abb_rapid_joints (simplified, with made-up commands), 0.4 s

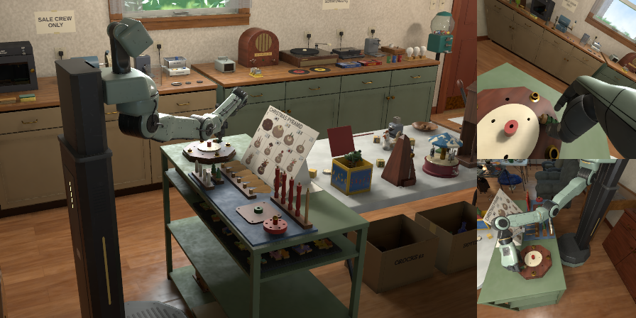R joints -30 65 41 34 -88 -46, 662 491 875, -16 2 -99, 11 99 0, 18, tips 20 30 149, 20 83 150, 8 52 89, -14 48 80. Torso joints 467. Base. Camera -529 -1707 1772, 47 79 -38, 86 -51 1
MoveAbsJ [-30.2,64.6,41.3,34.0,-88.4,-46.3], v10, fine, tool0;
g_MoveTo 18.5;
Set_thumb [19.6,29.8,148.9];
Set_index [19.9,82.5,149.5];
Set_middle [7.9,52.2,89.4];
Set_ring [-13.5,48.3,79.6];
Set_torso [466.7];
Set_base [0.0,0.0,0.0];

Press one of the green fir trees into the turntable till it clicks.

MoveAbsJ [-30.3,64.0,40.8,34.0,-87.4,-46.9], v30, fine, tool0;
g_MoveTo 18.6;
Set_thumb [19.1,29.5,148.2];
Set_index [19.6,82.7,149.6];
Set_middle [7.8,51.6,89.6];
Set_ring [-13.5,48.3,78.9];
Set_base [-0.1,0.0,0.0];
